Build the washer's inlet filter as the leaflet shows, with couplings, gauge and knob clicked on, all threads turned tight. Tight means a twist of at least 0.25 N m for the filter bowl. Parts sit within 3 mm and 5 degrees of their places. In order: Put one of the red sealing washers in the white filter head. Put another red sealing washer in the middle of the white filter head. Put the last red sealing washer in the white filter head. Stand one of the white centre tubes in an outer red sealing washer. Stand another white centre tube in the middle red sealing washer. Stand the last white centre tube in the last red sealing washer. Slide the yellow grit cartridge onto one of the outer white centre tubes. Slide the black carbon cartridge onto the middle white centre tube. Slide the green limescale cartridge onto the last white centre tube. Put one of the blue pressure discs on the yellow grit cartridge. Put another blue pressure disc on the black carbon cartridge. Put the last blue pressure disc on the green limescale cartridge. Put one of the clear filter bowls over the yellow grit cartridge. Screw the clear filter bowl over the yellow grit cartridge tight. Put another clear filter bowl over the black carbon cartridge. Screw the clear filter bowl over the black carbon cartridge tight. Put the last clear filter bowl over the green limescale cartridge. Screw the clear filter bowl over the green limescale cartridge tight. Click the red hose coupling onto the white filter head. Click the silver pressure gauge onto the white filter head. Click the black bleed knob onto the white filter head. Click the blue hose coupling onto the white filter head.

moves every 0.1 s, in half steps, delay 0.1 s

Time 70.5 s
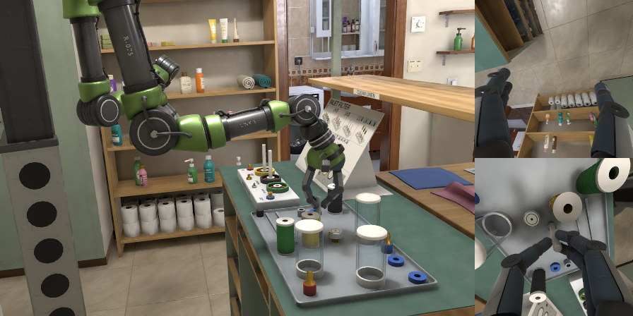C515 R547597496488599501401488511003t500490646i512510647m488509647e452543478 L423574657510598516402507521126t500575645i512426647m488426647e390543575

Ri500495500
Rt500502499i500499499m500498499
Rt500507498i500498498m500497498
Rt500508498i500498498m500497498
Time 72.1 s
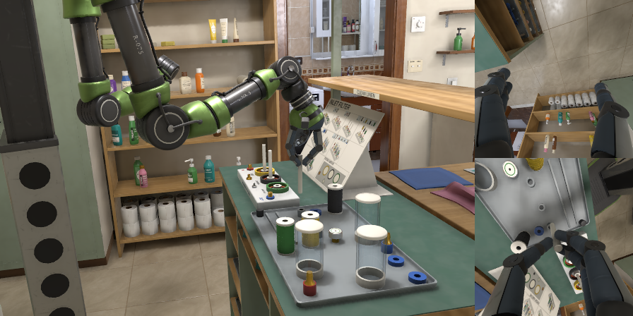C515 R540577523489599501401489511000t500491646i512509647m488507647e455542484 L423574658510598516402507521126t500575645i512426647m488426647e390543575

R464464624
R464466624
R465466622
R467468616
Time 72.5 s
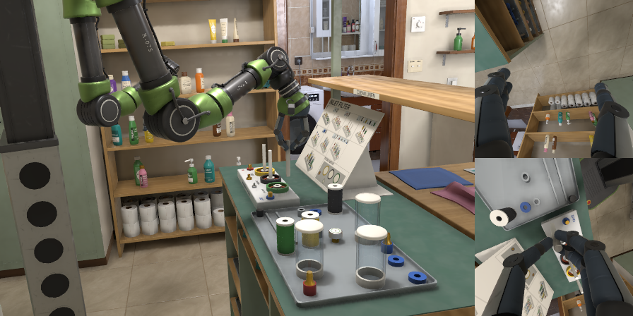C515 R534571544489599501401489511000t500491646i512509647m488507647e460539493 L423574658510598516402507521126t500575645i512426647m488426647e390543575

R470470606
R475476586
R481480565
R489488537
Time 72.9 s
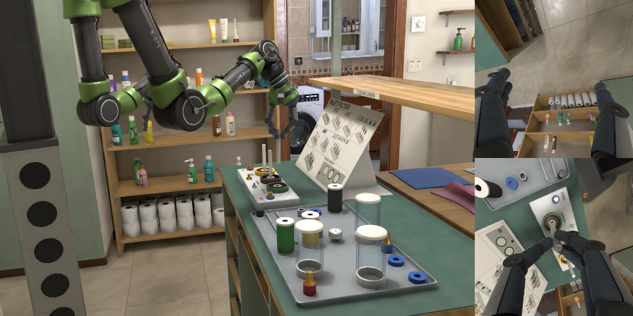C515 R529566565488599501401488511000t500491646i512509647m488507647e464536503 L422574658510598516402507521126t500575645i512426647m488426647e390543575

hold
R498496502
hold
R498498498
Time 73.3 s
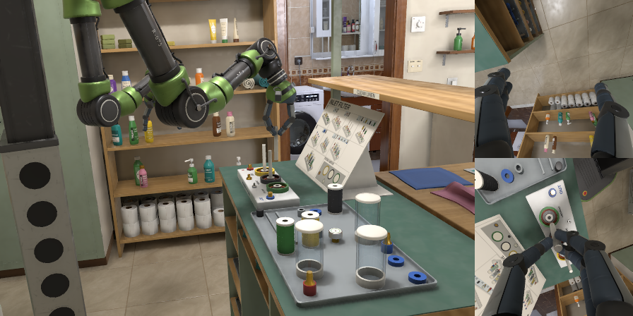C515 R528565568488599501401488511000t500491646i512509647m488507647e464535506 L422574658510598516402507521126t500575645i512426647m488426647e390543575

hold
R498512498
R498538498500500498500
R498566498
R498586498498500496500
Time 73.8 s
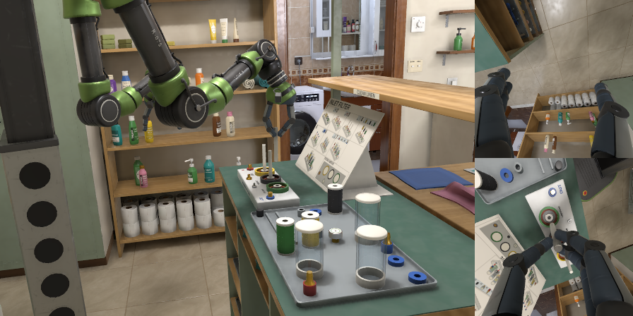C515 R528567568488599501401488511000t500491646i512509647m488507647e464535506 L422574658510598516402507521126t500575645i512426647m488426647e390543575

R498588498
R498578498
R498554498
R498530498
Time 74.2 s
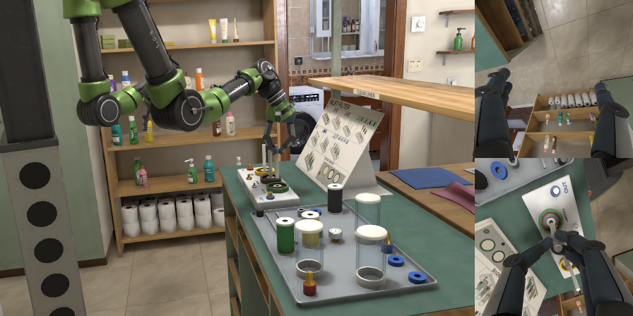C515 R528582568490599500401490512000t500491646i512509647m488507647e462536504 L422574658510598516402507521126t500575645i512426647m488426647e390543575

hold
hold
hold
hold
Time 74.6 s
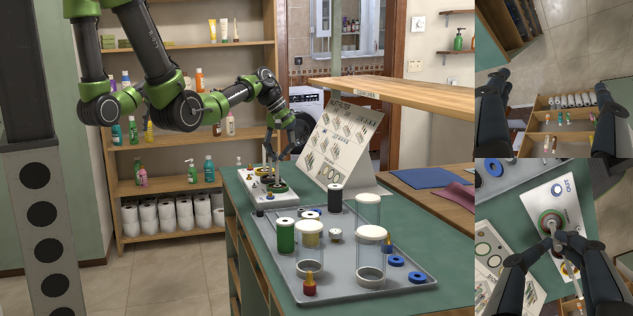C515 R528585568490599500401490512000t500491646i512509647m488507647e461536503 L422574658510598516402507521126t500575645i512426647m488426647e390543575

R498500498
R498504498
R498508498
R498510498
R500510498
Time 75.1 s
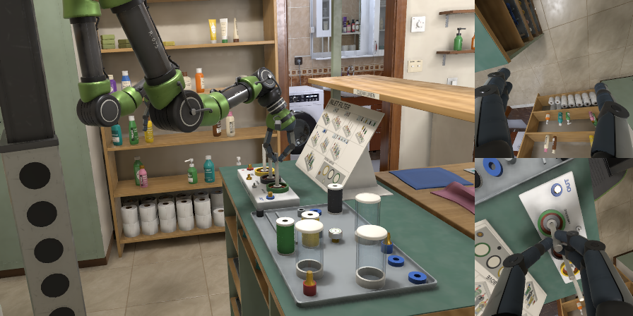C515 R528586568490600500401490511000t500491646i512509647m488507647e461536503 L422574658510598516402507521126t500575645i512426647m488426647e390543575

R500510496
R500512496
R498512498
R498510498
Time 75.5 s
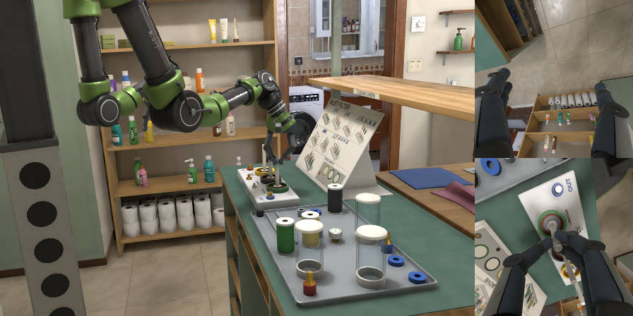C515 R528589568490600500401490511000t500491646i512509647m488507647e461537503 L422574658510598516402507521126t500575645i512426647m488426647e390543575

hold
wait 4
Rt500503498i500497499m500498499
Rt500497500i500503500m500505500
Rt500489500i500509500m500512500
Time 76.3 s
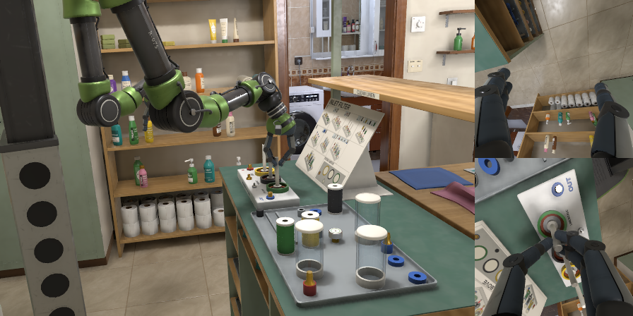C515 R528590568490600500401490511000t500491646i512509647m488507647e461537503 L422574658510598516402507521126t500575645i512426647m488426647e390543575

Rt500488500i500511500m500514500
Rt500490500i500511500m500513500
Ri500508500m500510500
Ri500503500m500504500
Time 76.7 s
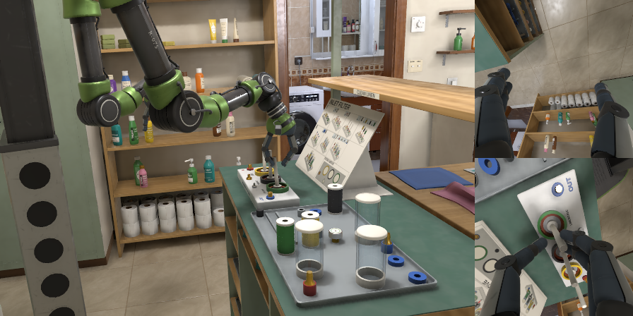C515 R528590568490600500401490511022t500480645i512519647m488519646e461537503 L422574658510598516402507521126t500575645i512426647m488426647e390543575

Ri500499500m500499500
Ri500498500m500498500
hold
hold
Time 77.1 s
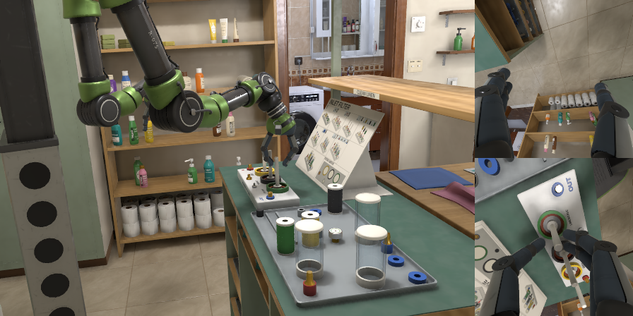C515 R528590568490600500401490511027t500478646i512522647m488522646e461537503 L422574658510598516402507521126t500575645i512426647m488426647e390543575

hold
hold
hold
hold
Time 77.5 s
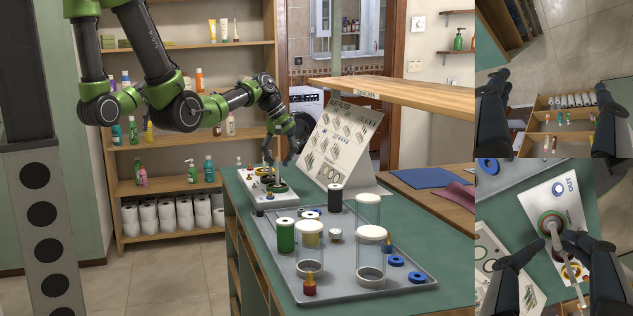C515 R528590568490600500401490511026t500478646i512521647m488521646e461537503 L422574658510598516402507521126t500575645i512426647m488426647e390543575

hold
R498468498t500496500i500504500m500504500
R499442490t500487500i500512500m500512500
R505436456500504498500t500488500i500512500
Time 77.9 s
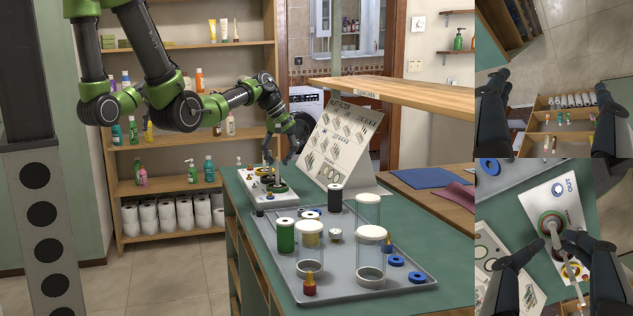C515 R528587568490600500401490511030t500476646i512523647m488523646e461537503 L422574658510598516402507521126t500575645i512426647m488426647e390543575

R510452417500508498500
R515478383500510498500
R516498367500512498500
R517514361498512498500
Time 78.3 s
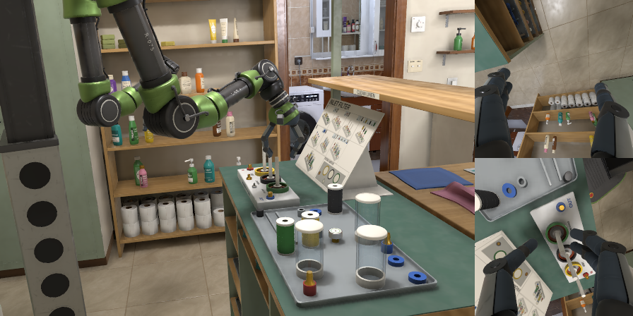C515 R530580555491600501402491516051t500465646i512533647m488533646e459539497 L422574658510598516402507521126t500575645i512426647m488426647e390543575

R517522361498512498500
R517526361498512498500
R516528363498512496500
R516528363498512496500
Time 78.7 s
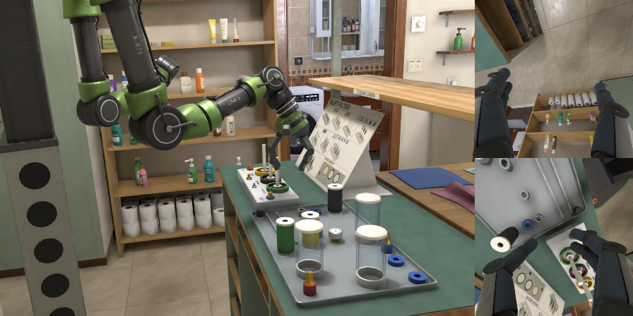C515 R533583534492600501403492522051t500465646i512533647m488533646e452542486 L422574657510598516402507521126t500575645i512426647m488426647e390543575

R516528363498512496500
R517528363498512498500
R517528363498512498500
R516526369498512496500
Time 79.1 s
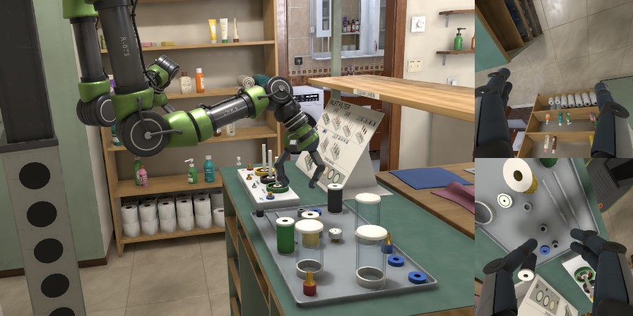C515 R536589508494600502405494530051t500465646i512533647m488533646e445543478 L422574657510598516402507521126t500575645i512426647m488426647e390543575

R515526381498512496500
R512522401498510496500
R508516424
R504508454498504498500
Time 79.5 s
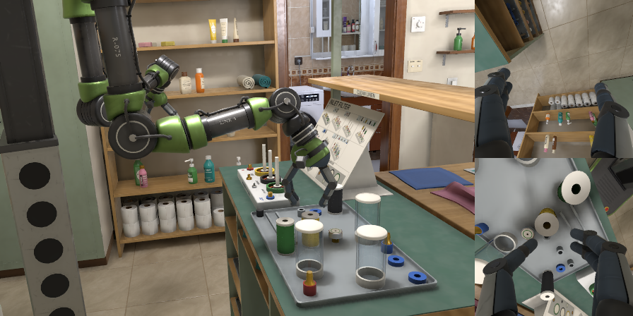C515 R539593489496600502407495536051t500465646i512533647m488533646e441543476 L422574657510598516402507521126t500575645i512426647m488426647e390543575

hold
hold
R498500498
hold
hold
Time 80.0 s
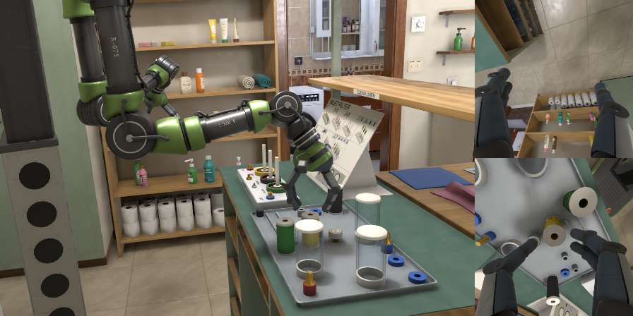C515 R539594485496600501407496537051t500465646i512533647m488533646e440543476 L423574657510598516402507521126t500575645i512426647m488426647e390543575

R498502500
R500506500
R500510500
R498512498
R498512498
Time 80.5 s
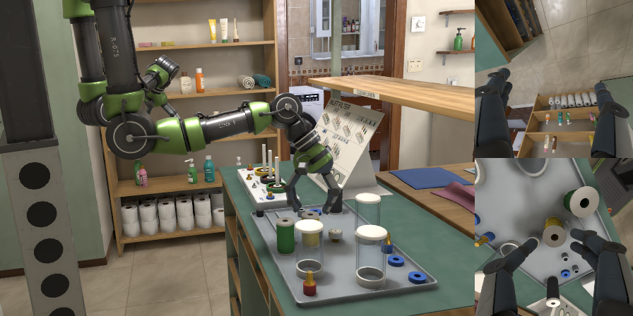C515 R539595485496600501407496537051t500465646i512533647m488533646e440543476 L423574657510598516402507521126t500575645i512426647m488426647e390543575

R498512498
R498512498
R498514500
R498514500
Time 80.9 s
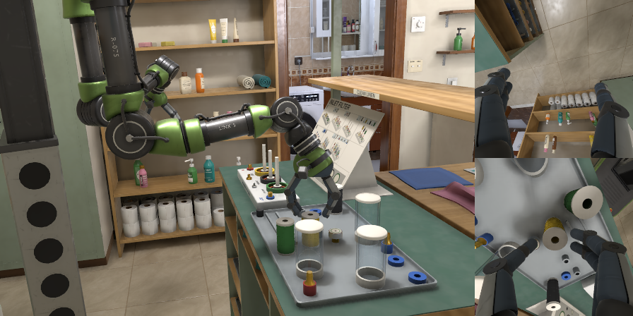C515 R539597485496600501407496537051t500465646i512533647m488533646e440543476 L422574657510598516402507521126t500575645i512426647m488426647e390543575

R498514500
R498512498
R498512498
R498512498
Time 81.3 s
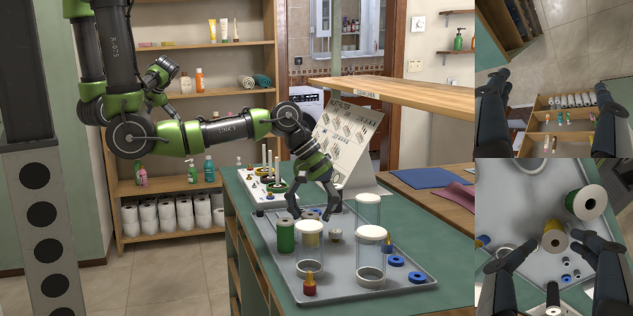C515 R539600485496600501407496537051t500465646i512533647m488533646e440543476 L423574657510598516402507521126t500575645i512426647m488426647e390543575

R498514500
R498510500
R498506500
hold
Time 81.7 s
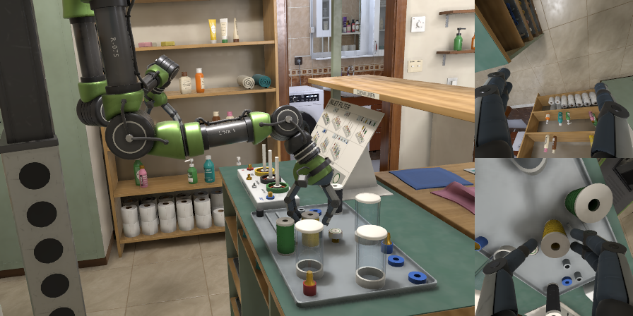C515 R539602485496600501407496537051t500465646i512533647m488533646e440543476 L423574657510598516402507521126t500575645i512426647m488426647e390543575

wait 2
Rt500504500i500496500m500496500
Rt500505500i500495500m500495500
Rt500505500i500495500
Rt500505500i500495500m500495500
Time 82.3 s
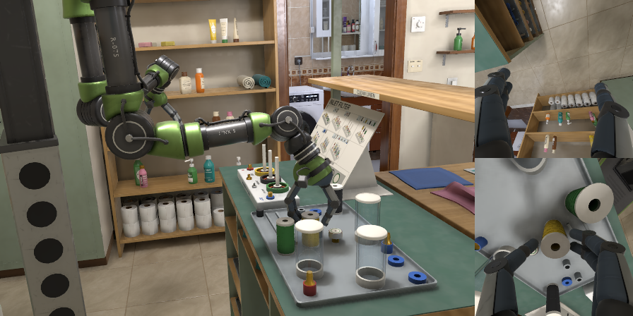C515 R539602485496600501407496537048t500467646i512532647m488532647e440543476 L423574657510598516402507521126t500575645i512426647m488426647e390543575

Rt500505500i500495500m500495500
Rt500505500i500495500m500495500
Rt500505500i500495500m500495500
Rt500501500i500498500m500501500
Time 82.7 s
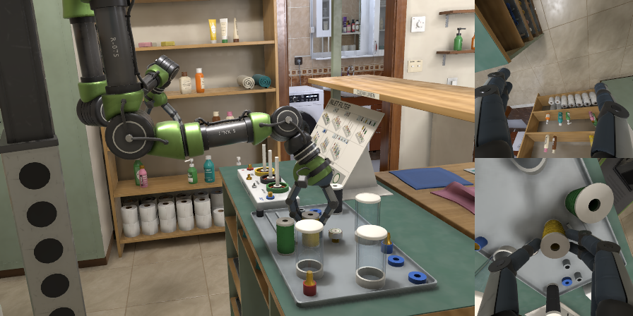C515 R539602485496600501407496537035t500474646i512525647m488526647e440543476 L422574657510598516402507521126t500575645i512426647m488426647e390543575

Rt500506498i500496499m500496499
Rt500512496i500492497m500491497
R500496500t500516494i500488496m500487496
R498478502
R497456508i500488497m500487497
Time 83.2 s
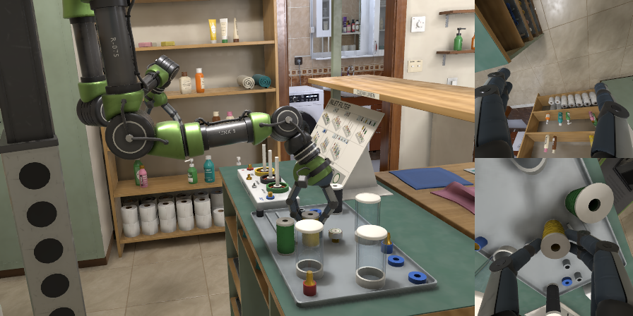C515 R539602485496600501407496537032t500476645i512524646m488525646e440543476 L423574657510598516402507521126t500575645i512426647m488426647e390543575

R494436532502496500500t500514496
R489424559502492500500
R485424587500490500500
R482430605500488500500
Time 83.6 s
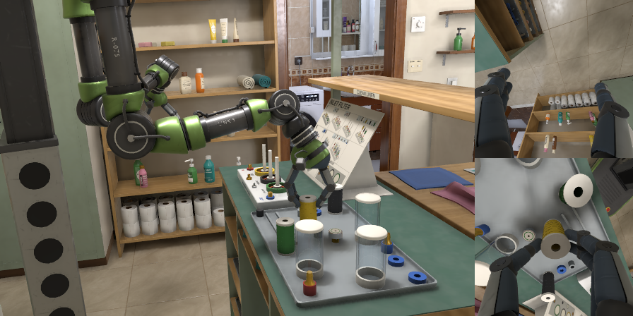C515 R539593490496600502406496535032t500476645i512524646m488525647e440543476 L423574657510598516402507521126t500575645i512426647m488426647e390543575

R479438617500486500500
R479444621500486500500
R479450623502486500500
R481454623502486502500
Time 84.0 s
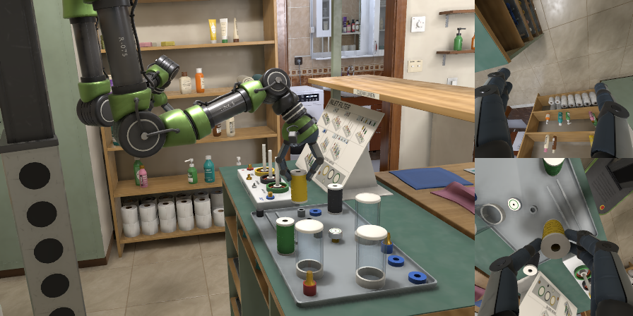C515 R535581511497600500404497527032t500476645i512524646m488525647e444543478 L423574657510598516402507521126t500575645i512426647m488426647e390543575

R479458623502484502500
R478458625500484502500
R478460625500484500500
R478460627502486500500
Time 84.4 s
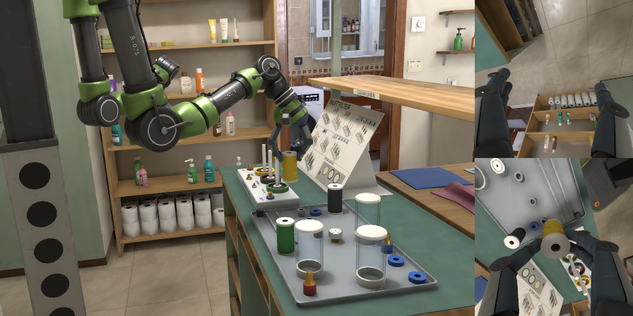C515 R532574532496600500402496518032t500476645i512524646m488525647e450542484 L423574657510598516402507521126t500575645i512426647m488426647e390543575

R478464627502486500500
R478464627502486500500
R478466627502484500500
R478466625502484500500
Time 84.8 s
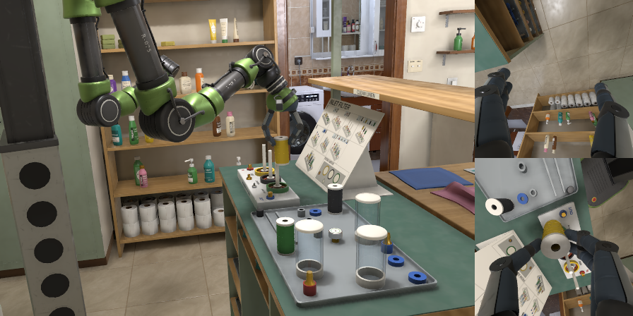C515 R529568554496600500401496510032t500476645i512524646m488525647e457540494 L422574658510598516402507521126t500575645i512426647m488426647e390543575

R478468627502484500500
R478468627500484500500
R476470627500484500500
R476474627502486500500
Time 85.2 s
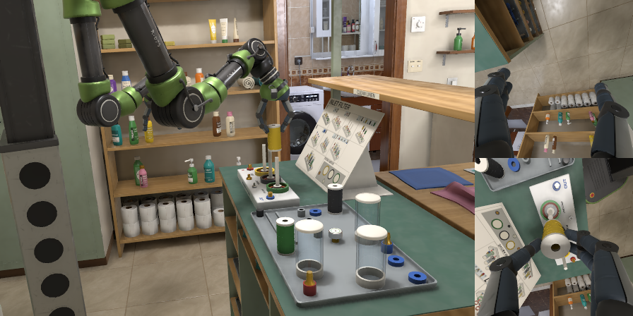C515 R525563576496600499400496500032t500476645i512524646m488525647e462535507 L422574658510598516402507521126t500575645i512426647m488426647e390543575

R478478629502486500500
R478484627502484500500
R479494621502484500500
R480508607502486500500
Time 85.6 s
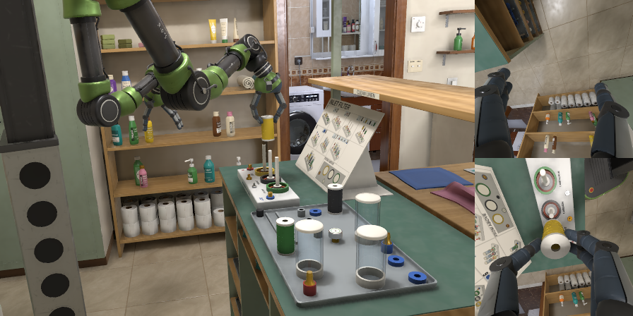C515 R522560596496600499400496493032t500476645i512524646m488525647e465527522 L422574658510598516402507521126t500575645i512426647m488426647e390543575

R486522579502490500500
R490530551
R494524524
R497512508
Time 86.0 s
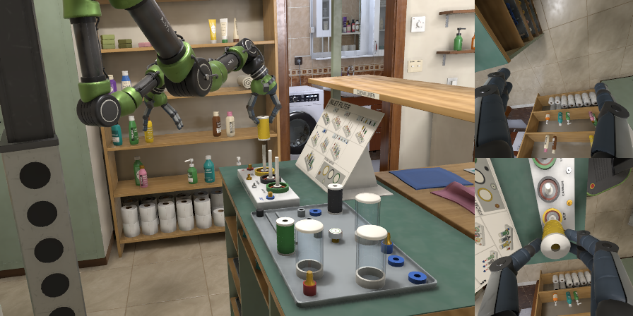C515 R520564612496600499401496486032t500476645i512524646m488525647e467519532 L422574658510598516402507521126t500575645i512426647m488426647e390543575

hold
hold
hold
hold
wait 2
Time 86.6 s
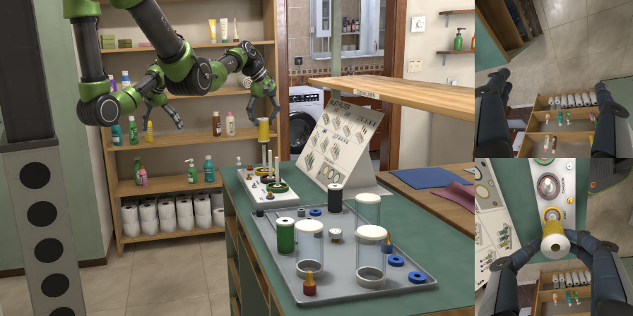C515 R520565613496600499401496486032t500476645i512524646m488525647e467519533 L422574658510598516402507521126t500575645i512426647m488426647e390543575

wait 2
R500500496
R500504496500500502500
R500508496
R500510496502500502500
R498512496502500502500
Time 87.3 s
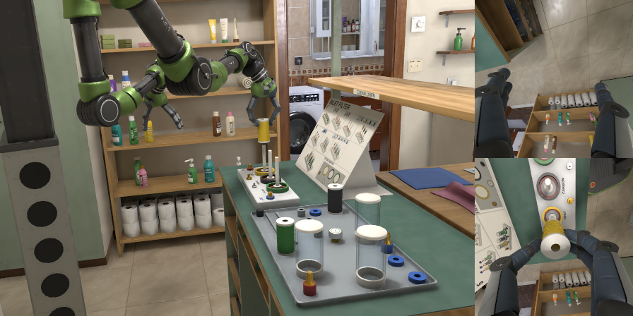C515 R520566613496600499401496486032t500476645i512524646m488525647e467519533 L422574658510598516402507521126t500575645i512426647m488426647e390543575

R498512496
R498512496
R498512496
R498510496
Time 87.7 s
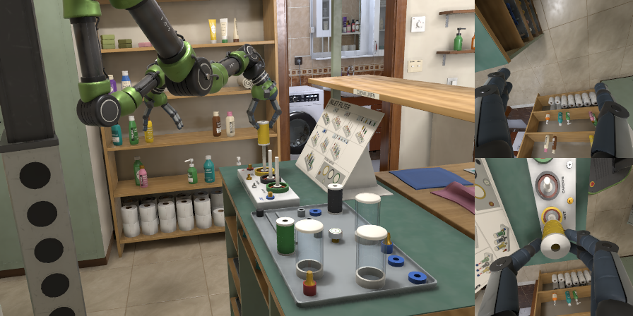C515 R520568612494600500401495486032t500476645i512524646m488525647e467519532 L422574658510598516402507521126t500575645i512426647m488426647e390543575

hold
hold
hold
hold
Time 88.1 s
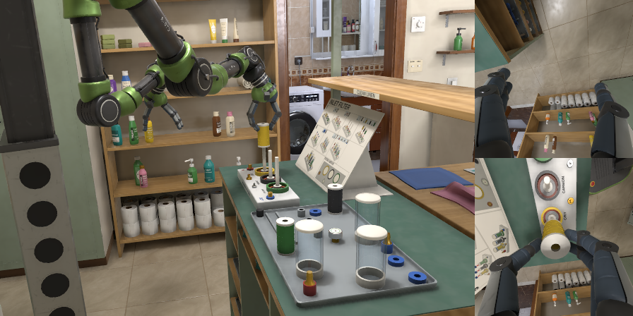C515 R520570612494600500401495486032t500476645i512524646m488525647e467519532 L422574658510598516402507521126t500575645i512426647m488426647e390543575

R500526498
R500556498
R498586496
R498596496
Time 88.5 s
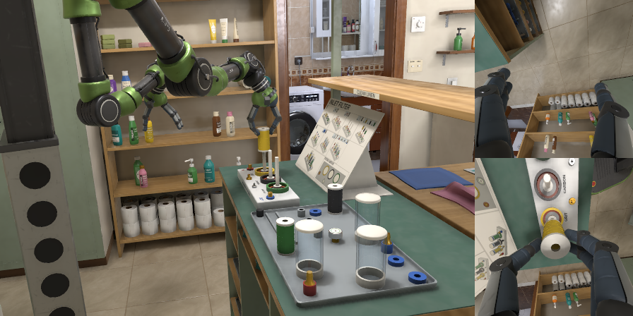C515 R520576612494600500401494486032t500476645i512524646m488525647e467519532 L422574658510598516402507521126t500575645i512426647m488426647e390543575

R498588496
R498570498t500513496m500486495
R498542498
hold
